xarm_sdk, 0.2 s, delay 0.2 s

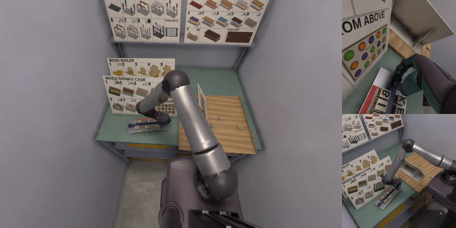R 454 230 42, 0 -4 -100, 7 -100 4, 18, tips 11 31 123, 24 62 125, 6 65 125, -10 43 55, -22 42 51. Base. Head 3 57. Camera 13 160 843, 54 2 -84, 5 -100 0
arm.set_servo_cartesian([454.5, 229.8, 42.1, 178.0, 0.0, 4.1])
arm.set_gripper_position(158)
arm.move_thumb(11.4, 30.6, 123.5)
arm.move_index(24.1, 61.5, 124.9)
arm.move_middle(5.6, 65.4, 125.3)
arm.move_ring(-9.7, 42.9, 55.4)
arm.move_little(-22.1, 42.3, 50.6)
base.move(0.0, 0.0, 0.0)
head.move(2.8, 57.3)

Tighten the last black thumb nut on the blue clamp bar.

arm.set_servo_cartesian([454.4, 228.8, 42.2, 177.9, 0.1, -5.0])
arm.set_gripper_position(0)
arm.move_thumb(26.7, 64.6, 108.5)
arm.move_index(20.8, 45.5, 118.2)
arm.move_middle(5.1, 49.2, 118.2)
arm.move_ring(-9.8, 43.0, 55.1)
arm.move_little(-21.6, 41.9, 50.7)
base.move(-0.1, -0.1, 0.0)
